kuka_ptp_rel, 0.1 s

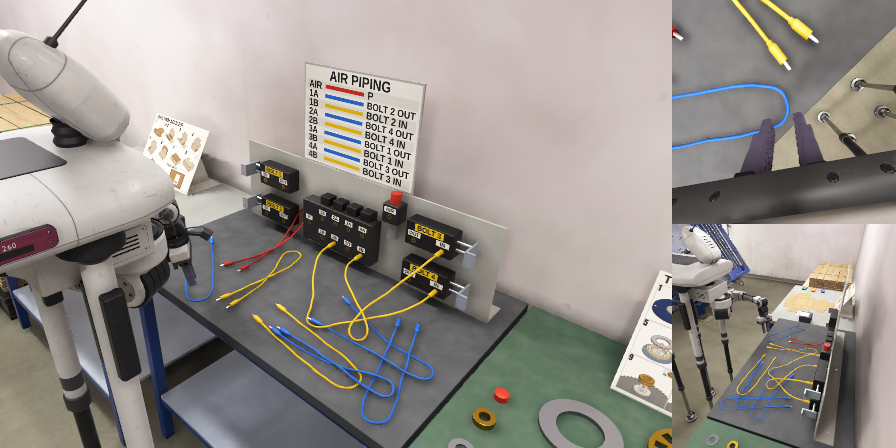R joints -118 85 85 145 -93 -85 8, 476 181 929, 17 -11 -98, -56 -83 0, 23. Torso joints 652. Base. Camera -150 -853 1705, 69 57 -46, 65 -76 4

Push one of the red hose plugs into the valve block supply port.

PTP_REL {A1 -0.31, A2 -1.50, A3 2.40, A4 0.27, A5 2.78, A6 0.21, A7 0.23}
SET_torso({t1 14.0})
